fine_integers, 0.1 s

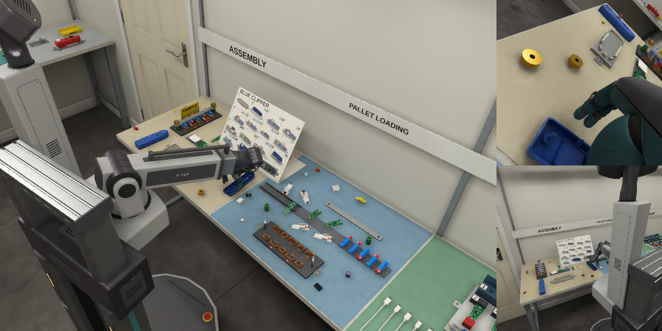R 496 -107 856, 0 0 -100, 10 100 0, 65, tips 15 8 122, 23 88 123, 6 88 123, -9 31 78, -19 32 70. Base. Camera -511 -938 2065, 61 45 -65, 59 -81 -1
49616,-10687,85585,1530,31359,42,6497,1473,771,12192,2331,8777,12257,616,8759,12254,-883,3112,7838,-1859,3223,7041,0,0,0

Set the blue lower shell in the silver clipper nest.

49687,-10687,84498,1519,31345,42,6501,1475,746,12190,2326,8783,12255,612,8780,12256,-897,3132,7757,-1738,3292,7047,0,-23,0
